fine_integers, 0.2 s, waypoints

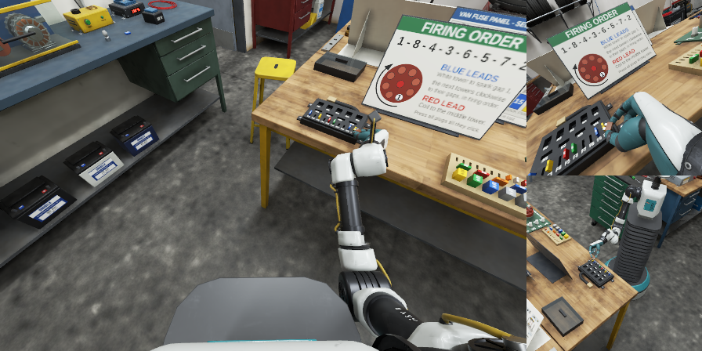R 622 -338 55, 85 19 -50, 22 -98 0, 6, tips 15 32 124, 16 61 125, 7 45 63, -10 42 57, -22 40 51. Base. Camera 102 -4 531, 59 -1 -81, -1 -100 0
62223,-33849,5515,-26118,-2896,-15118,629,1530,3154,12427,1582,6074,12515,670,4493,6273,-995,4151,5665,-2159,4048,5140,0,0,0

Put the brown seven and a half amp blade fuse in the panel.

62222,-33843,6210,-26849,-3721,-14023,0,1620,4276,12125,1732,5052,12199,668,4500,6271,-999,4238,5576,-2155,4138,5047,-1,3,0
